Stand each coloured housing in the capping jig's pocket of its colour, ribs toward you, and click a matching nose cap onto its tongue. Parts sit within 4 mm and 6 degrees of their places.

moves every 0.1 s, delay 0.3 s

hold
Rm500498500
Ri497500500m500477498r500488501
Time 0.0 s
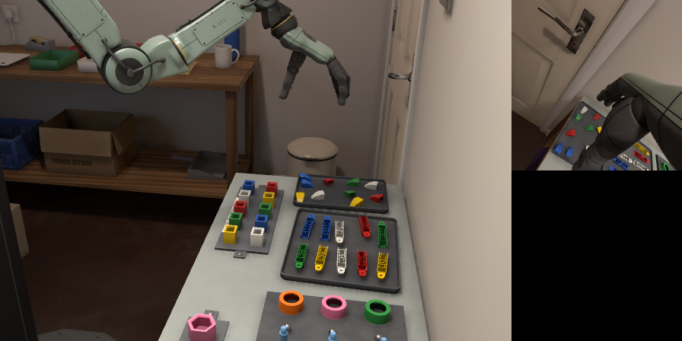C525 R536597565500600500599500487115t519487648i527625649m505626650r484626645e434572530

Ri495500500m501448482r500451492
Ri493500499m502436455r502430465
Rm502454450r503441438
Rm502481465r504473445
hold
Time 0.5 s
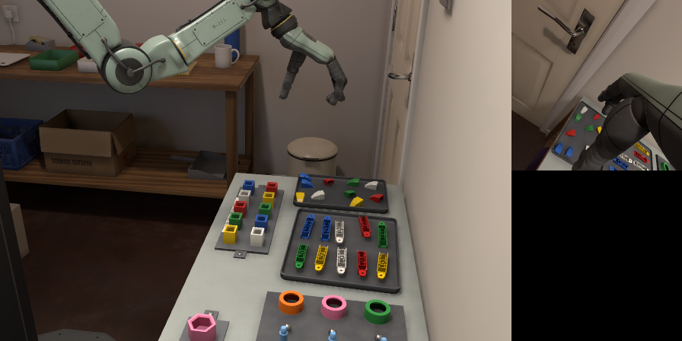C525 R536597565500600500599500487092t519487648i522623649m506572630r483575635e434572530

Rm500498492r500500491
Rm500499494
Rm500500496 B499500496
B497500487
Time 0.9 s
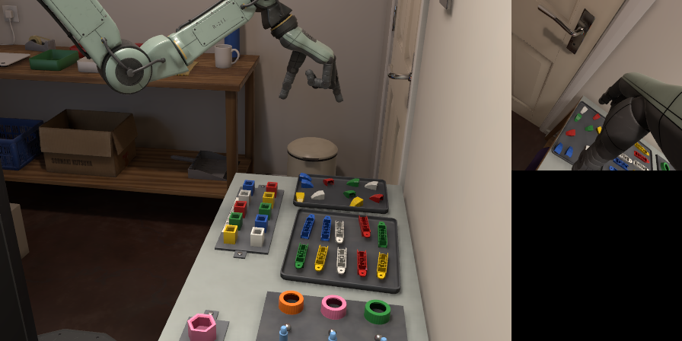C525 R536597565500600500599500487081t520487647i520621650m508553594r487548580e434572530

B495500473
R500499498 B493500461
B491500452
B490501447
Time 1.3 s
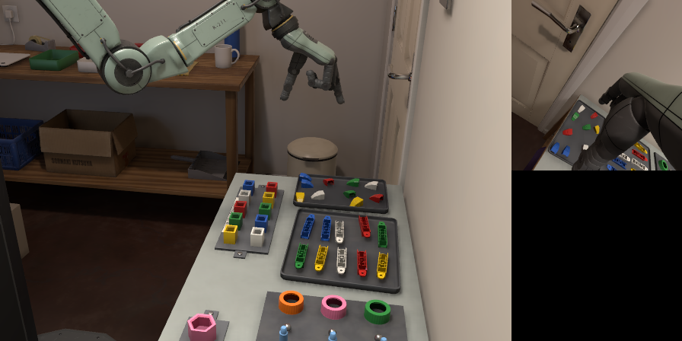C525 R537597558500600500598500483081t520487647i520621650m508552590r487548580e433572528

B489501444
B489501445
R499500500 B490501448
B492500455
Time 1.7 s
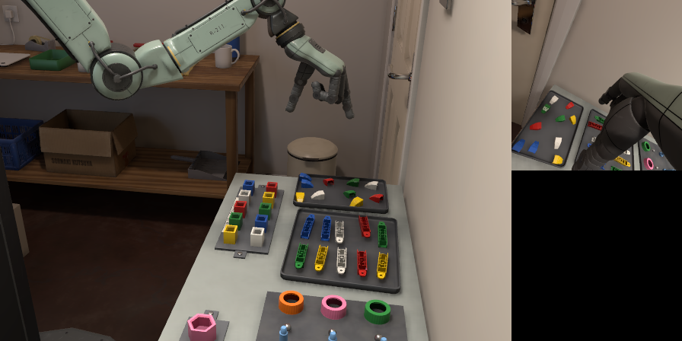C525 R539597530500600500594500467081t520487647i520621650m508552590r487548580e431572518

B493500465
B495500477
R501500502 B498500489
hold
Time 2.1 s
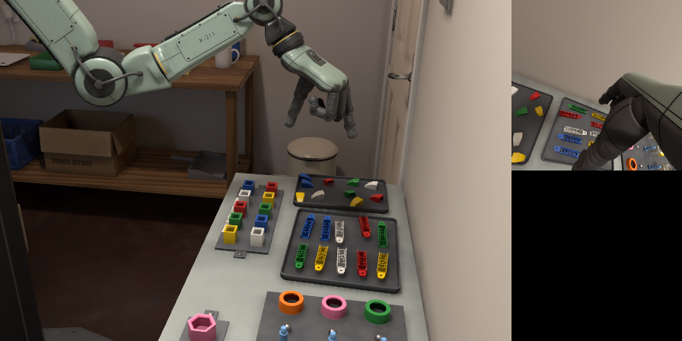C525 R536597507500600500589500454081t520487647i520621650m508552590r487548580e427572509

hold
hold
hold
hold
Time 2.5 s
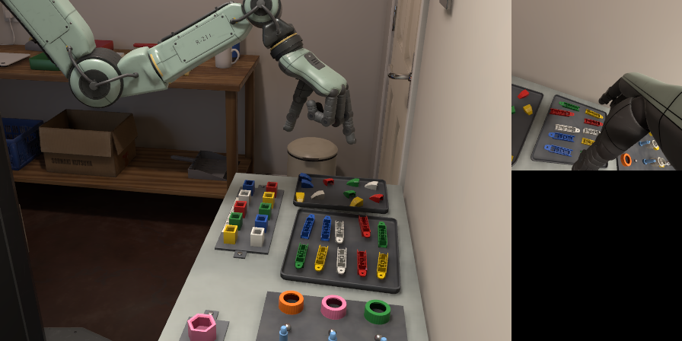C525 R535597504500600500588500452081t520487647i520621650m508552590r487548580e427572508

R500496499503496499500t500502501i500498500
R502492497506492497500t500506501i500496500
R504482495510487495500t500509501
R505473493514482495500t500511501
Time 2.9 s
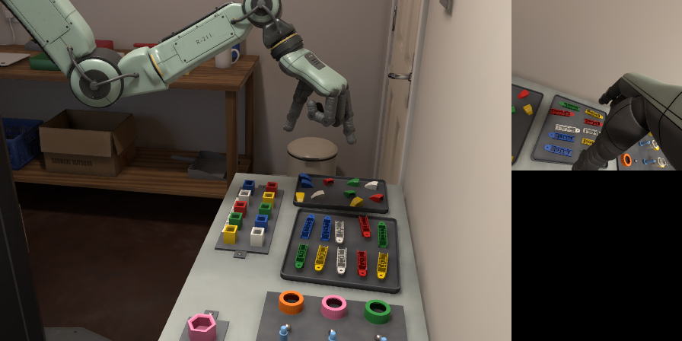C525 R535596504501600502589500455080t520487648i520619650m508552590r487548580e427572507

R507468492516480496500
R508470492516480496500t500500499
R507482494513484497500t500498499i500509498
R505495496509489499500t500498500
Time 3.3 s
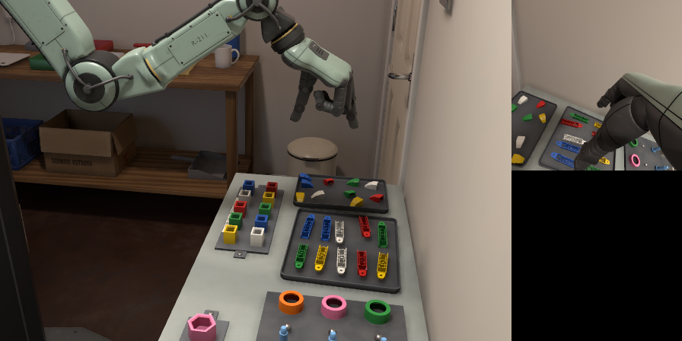C525 R538585502504598521598500478063t520500650i520612652m508552590r487548580e429570499

R502501498505495500500t500508501i500499500m500500498r500500499
Rt500499499i500502499m500500499r500501500
R500500501501500500500t500501499i500500499m500500501r500500501
Ri500504498m500500501r500500501
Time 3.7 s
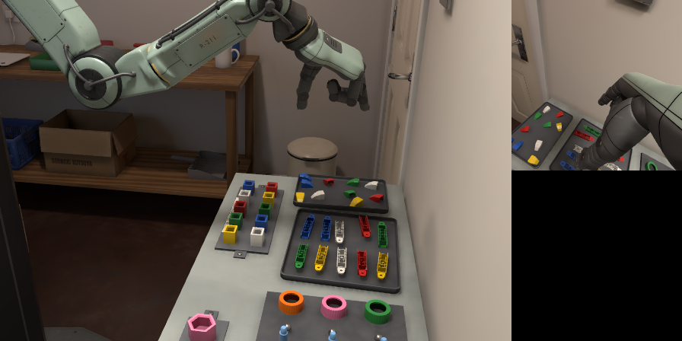C525 R540581501502594535600500496067t520499649i520618651m508553589r487548579e433567492

hold
R500501499
R499505500i499505498e499506500
R499511500t499502500i499506498e499512500
R500517500t500517501i500493501m500500498r500500498e500517500
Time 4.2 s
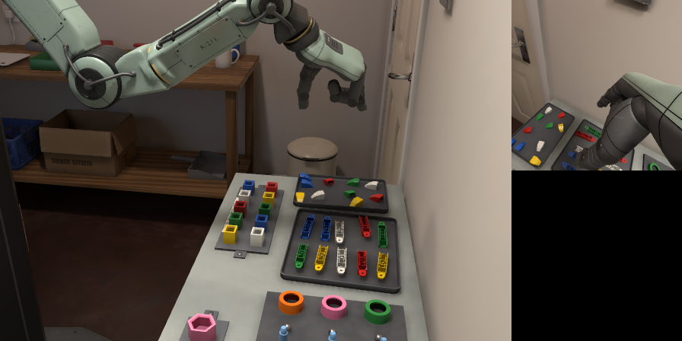C525 R540581501501593536600500496063t520500649i520612652m508553590r487548580e433567492

R501521500t500499500i500508498m500500501r500500499e499520500
R500525500t500496500i500507498m500500501e498522500
R500524500m500500501r500500501e498522500
R500521500i500504498e499521500
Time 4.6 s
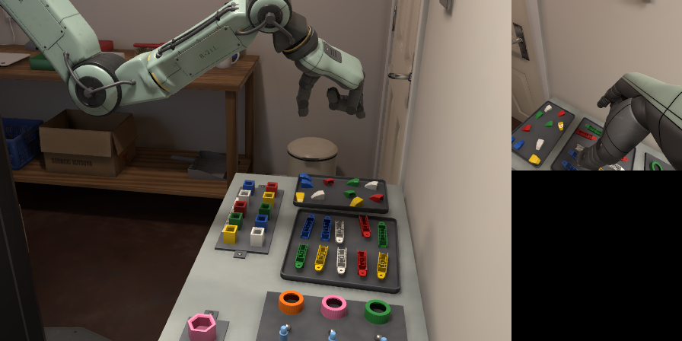C525 R540587501502593536600500496052t519508649i520607653m508553589r487548579e433574492

R500519500e500520500
R500519500i500505498e500520500
R500520500t500502500e500520500
R500520500t501518500i500492501m500500497r500500498e499520500
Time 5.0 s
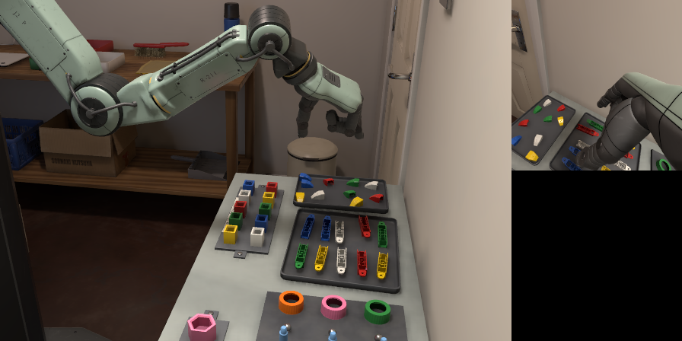C525 R540598501502593536600500496062t519501649i520612652m508553590r487548580e432584492

R500519500t501533499i501476502m500499496r500500496e500520500
R500519500t502537496i502468499m500500496e500520500
R500519500t499483499i499521496m500500502r500500502e500520500
R500520500i498529496e499520500
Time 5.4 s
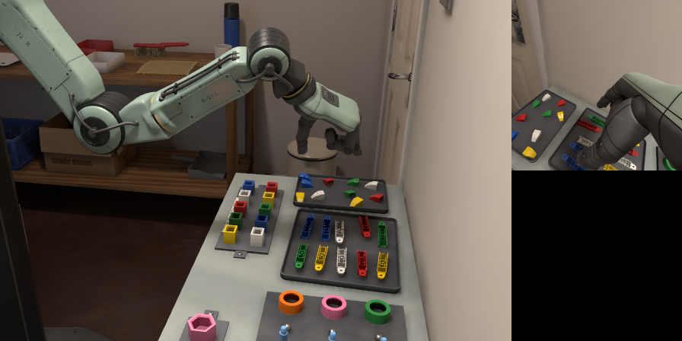C525 R540607501502593536600500496048t520511649i520604653m508553588r487548579e432593492

R499519500t499470501i499524497e499520500
R499518500t500492500i500501498e500520500
R500519500t500497500i500499499e500520500
R501520500e500520500
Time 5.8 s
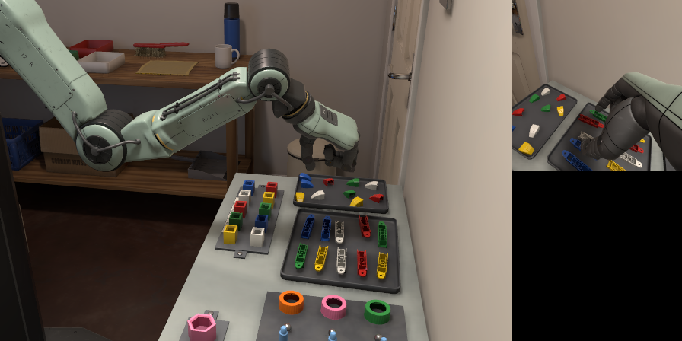C525 R540616501502593536600500496058t519506649i519612651m508552589r487548579e432602492

R500517500e501519500
R500512500e502517499
hold
R500501500
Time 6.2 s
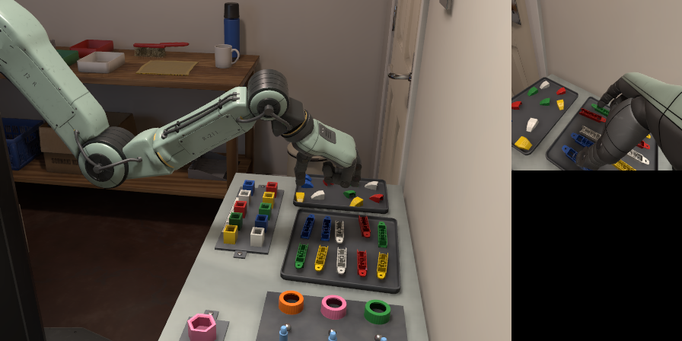C525 R540624501501593536600500496063t519501649i520612650m508552589r487548580e433610492

hold
hold
hold
R500499500t500501500i500497500
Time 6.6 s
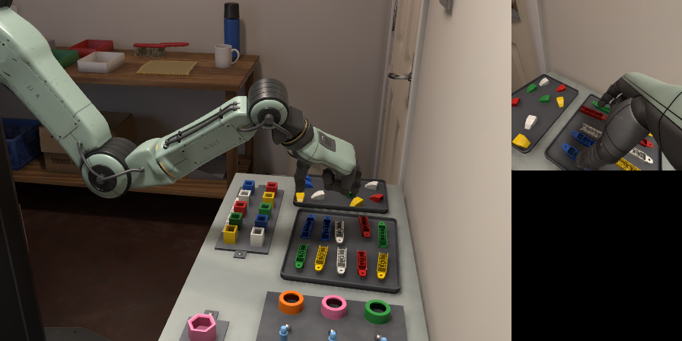C525 R540626501502593536600500496063t519500649i519612650m508552589r487548580e433612492

R501497499t500505500i500494500
R502496499t500508500i500491500
R503498499t500510500i500490500
R506501499t500511500i500489500
R508503499t500510500i500489500
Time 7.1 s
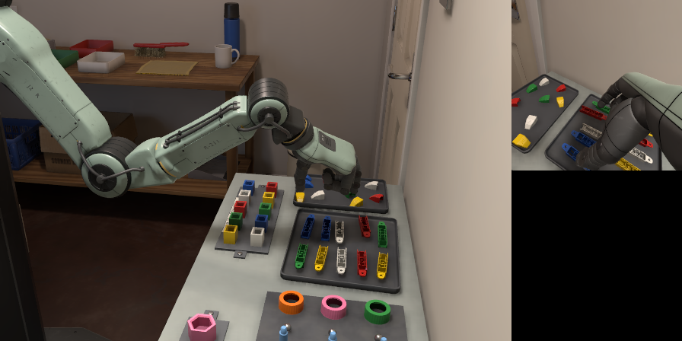C525 R540625501502593536600500496058t519503649i520608650m508552589r487548580e434612492

R509505499t500510500i500489500
R510507499t500510500i500489500
R511509498t500509500i500489500
R513510498t500510500i501489500
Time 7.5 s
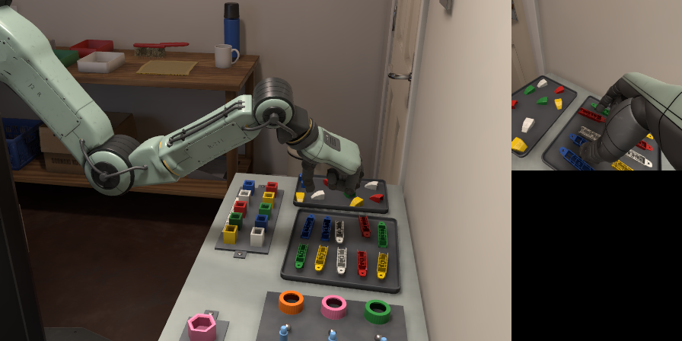C525 R543626501501593536600500496038t519516649i520594650m508552589r487548580e436610492

R514511498t500510500i500495500
R514512498t500509500i500495500
R514512497t501507498i501491498m500500499r500500499
R514510497t500500499i500499500m500500501r499500500
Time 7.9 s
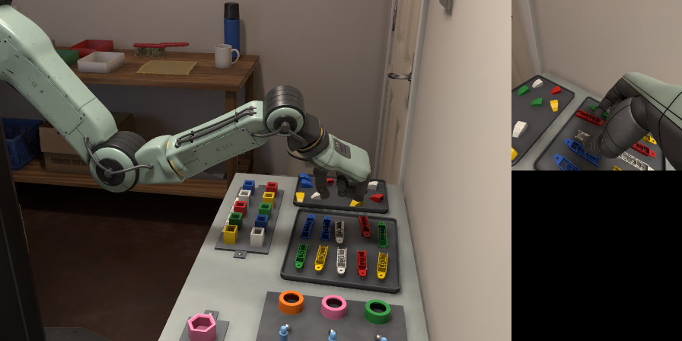C525 R549630500501593536600500496020t519528649i520580650m508552589r487548580e439608491

R513510497t500501500i500499500m500500501r500500501
R512510498t501512497i502490497m500500498r500500498
R511509499t500499501i500501501m500501500r501500500
R510508499t500499501i500502501m500500501
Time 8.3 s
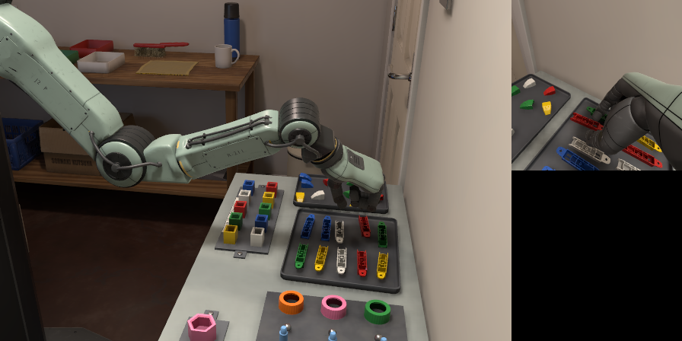C525 R555635499501593536600501496011t519534648i521576649m508552589r486548579e443604491

R508506499t499494502i498507502r500500501
R506506499
R504506499
R503505499i500501500
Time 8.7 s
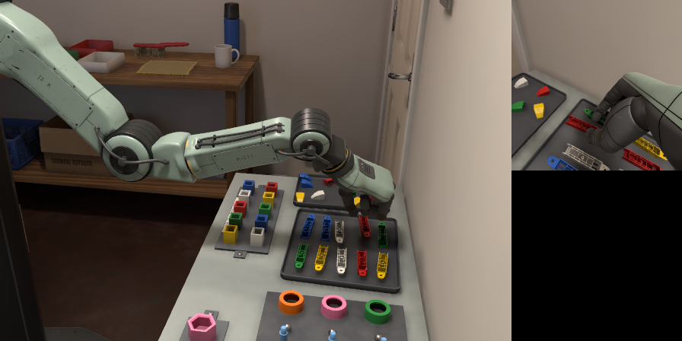C525 R560639498501593536600500496009t519536649i521575650m508552590r487548579e446601490

R501504500
R500502500
R500501500
hold
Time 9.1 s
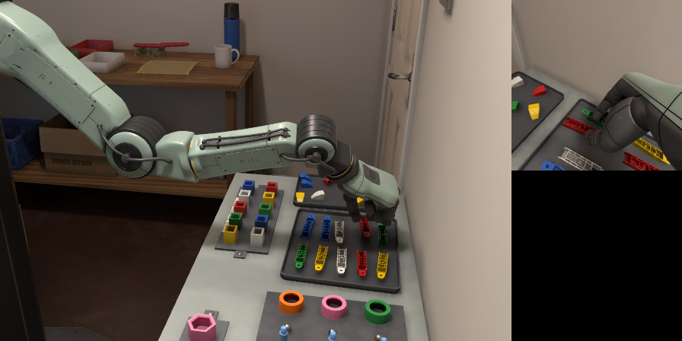C525 R562642498501593536600500496011t519535649i521577650m508552590r487548579e447601490

R500500500
hold
R500501501499500500500
R500504505495500500500
R500508510491500500500
R499510510492500500500
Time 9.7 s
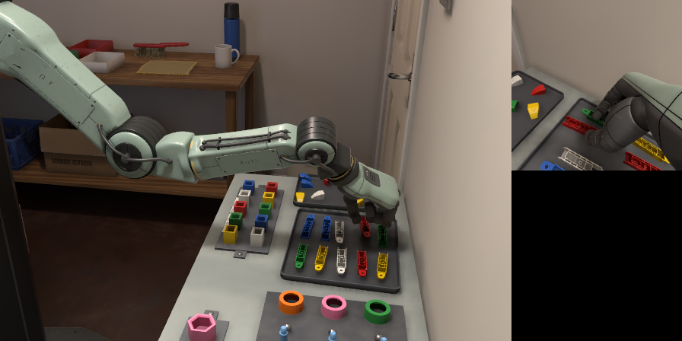C525 R562642498501593536600500496011t519535649i521577650m508552590r487548579e446601490

R500510507494500500500
R503507503
R505503500
R502503499
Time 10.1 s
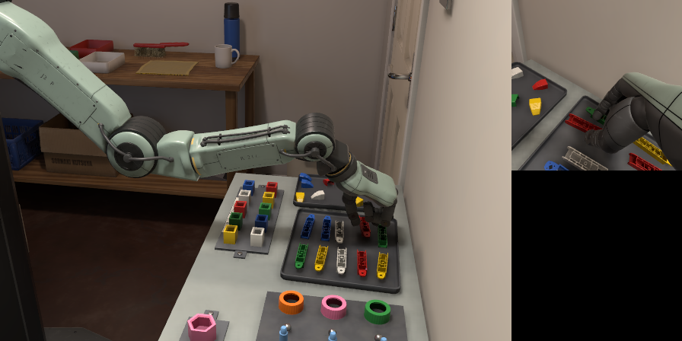C525 R562646501502597526600500496011t519535649i521577650m508552590r487548579e446602495

R497505500t500503500i500498500
R496504501t500506500i500495500
hold
R500503500t501505500i501494500
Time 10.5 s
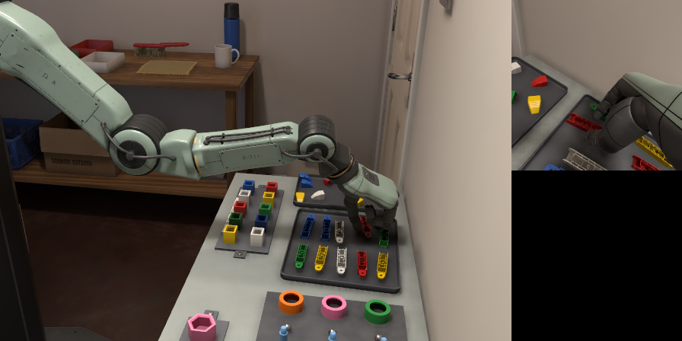C525 R563648501501597524600500496011t519535649i521577650m508552590r487548579e446602495

Rt500502499i500498499
Rt501509497i501492497m500500498r500500499
Rt501516495i502487495m500499496r500500496
R500501500t502519494i503483494
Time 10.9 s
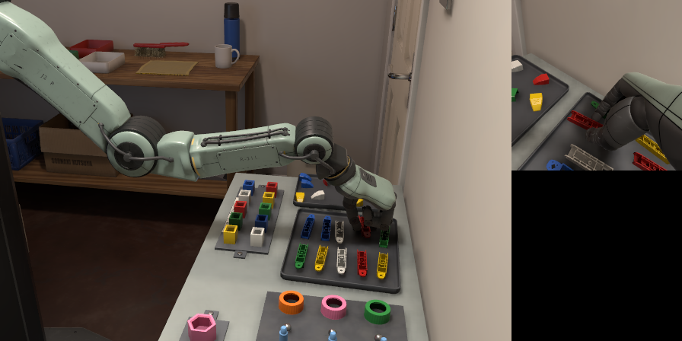C525 R562648501502597524600499496005t519539649i521572651m508552590r487548579e446602495

R498493502498499500500m500500496r500500496
R496483504495496500500t501515496i502486496m500500496r500500497
R490476511487488500500t502513496i502488496m500500496r500500497
R483474519479480499500t502515496i502486496m500500496r500501497
